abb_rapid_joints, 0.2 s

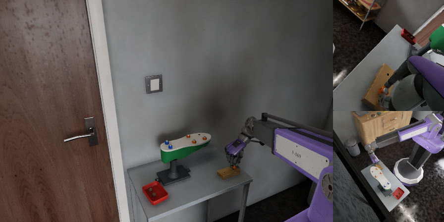R joints 28 72 201 32 -91 -122, 610 -197 48, 0 0 -100, 3 100 0, 0, tips 16 33 122, 16 61 122, 7 33 70, -8 28 65, -17 31 57. Torso joints 694. Base. Camera -52 488 755, 83 -39 -41, -43 -90 -2
MoveAbsJ [28.3,72.5,201.0,32.3,-90.9,-121.6], vmax, fine, tool0;
g_MoveTo 0.0;
Set_thumb [15.9,32.9,121.9];
Set_index [15.9,61.2,122.0];
Set_middle [6.9,32.7,70.2];
Set_ring [-7.9,28.0,64.8];
Set_little [-16.7,30.8,56.7];
Set_torso [694.3];
Set_base [0.0,0.0,0.0];

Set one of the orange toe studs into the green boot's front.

MoveAbsJ [27.9,75.8,189.3,32.4,-93.8,-119.9], vmax, fine, tool0;
Set_thumb [17.0,44.1,118.3];
Set_index [17.2,50.0,119.1];
Set_middle [6.9,32.2,70.8];
Set_ring [-8.1,28.1,63.0];
Set_little [-16.1,30.9,57.7];
Set_base [0.1,-0.1,0.0];
